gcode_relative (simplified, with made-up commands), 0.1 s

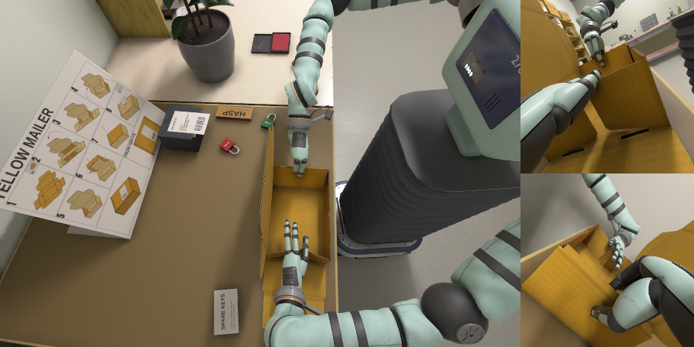R 447 72 59, 6 30 -95, 17 94 31, 3, tips 13 29 103, 14 51 105, 5 38 53. L 460 280 8, -32 -42 -85, -18 91 -38, 25, tips 44 -88 62, 22 -121 81, 4 -129 84. Base. Camera 520 371 680, 5 -44 -90, -100 4 -7

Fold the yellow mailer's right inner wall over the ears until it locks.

T1 G91 G1 X-0.4 Y-0.2 Z-0.2 A-0.8 B0.0 C0.0 S0.0
T2 G91 G1 X0.0 Y0.0 Z0.0 A0.0 B0.0 C0.0 S24.7
